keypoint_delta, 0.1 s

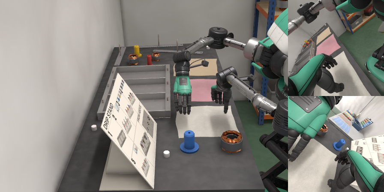R 134 764 1330, 0 100 0, -6 -1 -100, 64, tips 15 8 125, 21 86 126, 4 87 125, -12 87 122, -27 89 109. L 297 764 1321, 0 100 0, -5 0 -100, 63, tips 14 -8 125, 21 -86 126, 4 -87 125, -12 -87 121, -28 -89 109. Base. Camera 845, -3 46 89, 100 7 0

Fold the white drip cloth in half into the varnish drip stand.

R503519503502500504503499495t500500500m500500500r500500500 L505518502500500496501500505t500500500i500500500m500500501r500500500l500500500
